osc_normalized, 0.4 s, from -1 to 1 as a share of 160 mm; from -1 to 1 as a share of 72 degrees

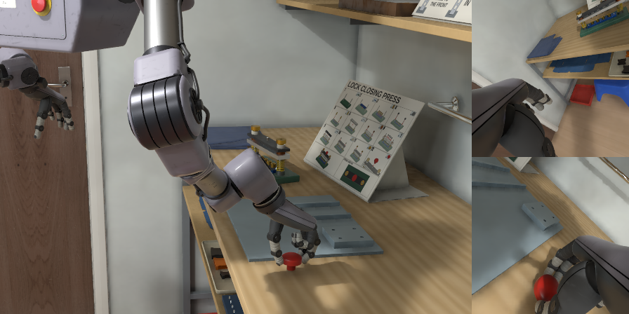R 173 -432 36, -1 -1 -100, 80 -60 0, 35, tips 15 22 124, 23 72 125, 5 71 125, -11 40 62, -27 38 56. L 320 340 175, 0 0 -100, -100 0 0, 96, tips 15 12 123, 26 -105 124, 5 -106 125, -16 -106 122, -40 -102 103. Base. Camera -963 -922 589, 85 46 -27, 48 -88 1

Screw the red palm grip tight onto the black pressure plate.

[0.000, -0.001, 0.149, 0.000, 0.000, 0.000, 0.59, 0.002, 0.007, 0.004, 0.000, -0.006, -0.001, 0.000, -0.006, -0.002, -0.001, 0.007, -0.026, 0.000, 0.006, -0.015, 0.000, 0.000, 0.000, 0.000, 0.000, 0.000, -1.00, 0.000, 0.000, 0.000, 0.000, 0.000, 0.000, 0.000, 0.000, 0.000, 0.000, 0.000, 0.000, 0.000, 0.000, 0.000, 0.000, 0.000, 0.000]
